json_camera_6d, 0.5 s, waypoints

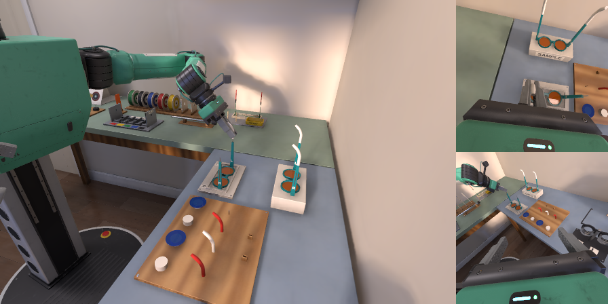R -320 24 333, 70 25 67, 52 46 -72, 110. L 14 -61 772, 61 77 21, -28 46 -84, 6. Base. Camera 456, 2 -88 -48
{"right": {"position": [-0.320, 0.024, 0.333], "rotation": [0.491, -0.850, -0.191, 0.521, 0.462, -0.718], "gripper": 0.110}, "left": {"position": [0.014, -0.061, 0.772], "rotation": [0.743, -0.453, -0.493, -0.281, 0.458, -0.843], "gripper": 0.006}, "base": [0.000, 0.000, 0.000]}

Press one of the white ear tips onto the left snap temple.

{"right": {"position": [-0.320, 0.024, 0.333], "rotation": [0.490, -0.850, -0.192, 0.520, 0.462, -0.718], "gripper": 0.110}, "left": {"position": [0.014, -0.053, 0.777], "rotation": [0.745, -0.451, -0.492, -0.280, 0.458, -0.844], "gripper": 0.000}, "base": [0.000, 0.000, 0.000]}
